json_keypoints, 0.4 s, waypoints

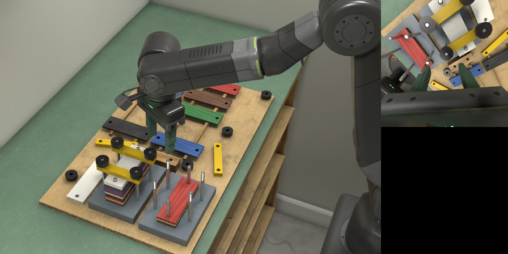R 565 95 156, 0 0 -100, 89 -46 0, 56. Base. Camera 153 911 1008, 29 -69 -66, -91 -41 3
{"arm": {"points": [565.6, 94.6, 276.1, 531.8, 112.4, 156.2, 598.9, 77.4, 156.0]}, "base": [0.0, 0.0, 0.000]}

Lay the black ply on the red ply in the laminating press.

{"arm": {"points": [666.0, 14.6, 256.8, 651.3, 49.5, 136.8, 681.0, -20.2, 136.8]}, "base": [0.2, -0.2, 0.001]}
